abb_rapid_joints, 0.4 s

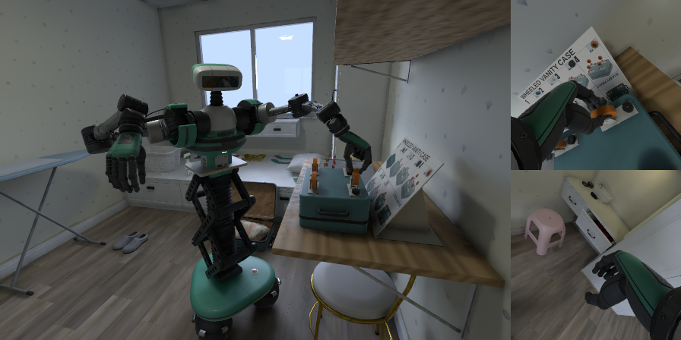R joints 133 98 -107 115 -114 87 -131, 423 -490 1116, 1 1 -100, 82 -57 0, 42, tips 15 18 125, 21 75 125, 4 76 125, -12 76 122, -28 78 109. L joints 108 16 -106 56 72 -78 78, 687 149 1066, 0 -1 -100, -81 -59 1, 11, tips 15 -32 124, 24 -58 125, 7 -58 125, -10 -42 56, -22 -42 51. Torso joints 287. Base. Camera 1103 -626 1336, -75 59 -30, 63 78 -4
T_ROB_R: MoveAbsJ [132.6,98.3,-107.0,115.4,-114.4,86.6,-130.9], vmax, fine, tool0;
T_ROB_R: g_MoveTo 42.0;
T_ROB_R: Set_thumb [15.0,18.3,124.5];
T_ROB_R: Set_index [21.0,74.8,124.8];
T_ROB_R: Set_middle [4.1,75.8,125.0];
T_ROB_R: Set_ring [-12.4,76.3,121.8];
T_ROB_R: Set_little [-27.6,77.8,109.1];
T_ROB_L: MoveAbsJ [108.3,16.3,-106.5,55.7,72.2,-77.8,78.1], vmax, fine, tool0;
T_ROB_L: g_MoveTo 11.0;
T_ROB_L: Set_thumb [14.7,-32.3,123.8];
T_ROB_L: Set_index [23.7,-58.3,125.3];
T_ROB_L: Set_middle [6.7,-58.4,125.1];
T_ROB_L: Set_ring [-10.0,-42.1,56.2];
T_ROB_L: Set_little [-21.8,-41.7,50.7];
Set_torso [287.4];
Set_base [0.0,0.0,0.0];

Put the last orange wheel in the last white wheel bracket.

T_ROB_R: g_MoveTo 42.1;
T_ROB_R: Set_thumb [15.0,18.7,123.8];
T_ROB_R: Set_index [21.0,75.0,124.8];
T_ROB_R: Set_middle [4.1,75.9,125.0];
T_ROB_R: Set_ring [-12.5,76.5,121.7];
T_ROB_R: Set_little [-27.5,77.6,109.1];
T_ROB_L: MoveAbsJ [107.3,16.4,-106.6,55.9,71.5,-77.1,78.8], vmax, fine, tool0;
T_ROB_L: g_MoveTo 0.0;
T_ROB_L: Set_thumb [16.1,-47.6,118.6];
T_ROB_L: Set_index [22.2,-50.0,122.4];
T_ROB_L: Set_middle [5.9,-49.7,121.2];
T_ROB_L: Set_ring [-10.5,-41.4,56.9];
T_ROB_L: Set_little [-21.1,-40.9,51.2];
